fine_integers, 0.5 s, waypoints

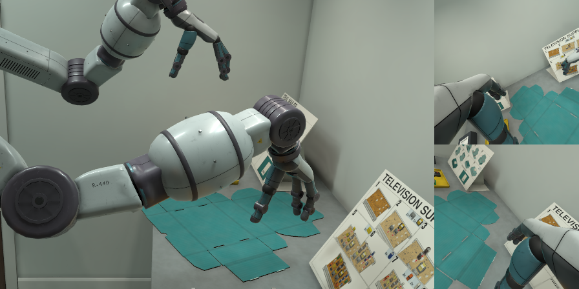R 869 -265 990, -16 1 -99, 92 37 -15, 119, tips 21 -14 152, 30 130 154, 6 130 155. L 749 102 1237, 0 0 -100, -100 0 0, 119, tips 21 14 152, 30 -130 154, 6 -130 154. Base. Camera 461 -1100 1439, 27 91 -31, 96 -26 8
86941,-26469,98953,-16850,-24854,1259,11900,2130,-1358,15191,2993,12959,15360,575,13027,15451,74874,10238,123672,22190,-22206,1,11900,2147,1351,15195,2990,-12960,15360,582,-13011,15448,0,0,0

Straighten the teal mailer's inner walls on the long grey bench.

88009,-22327,99630,-16342,-25460,2210,11900,2125,-1353,15192,2996,12954,15362,572,13023,15453,74886,10206,123683,22186,-22207,20,11900,2147,1351,15195,2990,-12960,15360,582,-13011,15448,4,15,0
